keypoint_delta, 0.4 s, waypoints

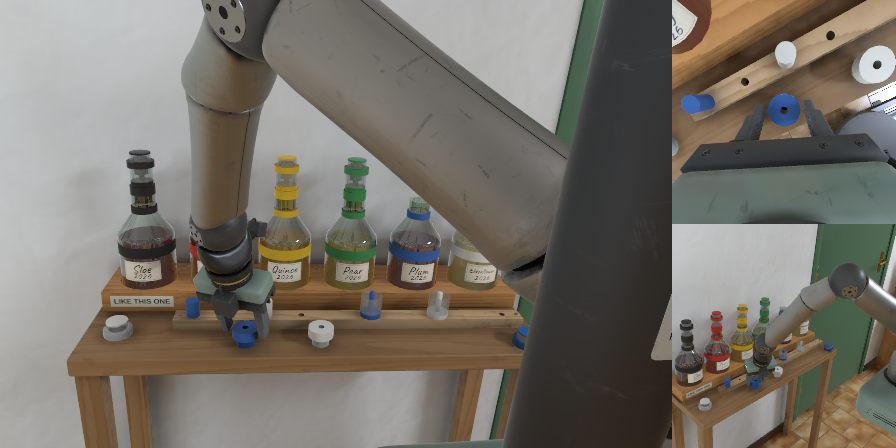R -124 453 699, 10 94 33, 96 0 -28, 54. Base. Camera 1228, 2 35 94, 100 -6 0

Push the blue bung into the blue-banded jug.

R500500500524500493476500507 B500500500
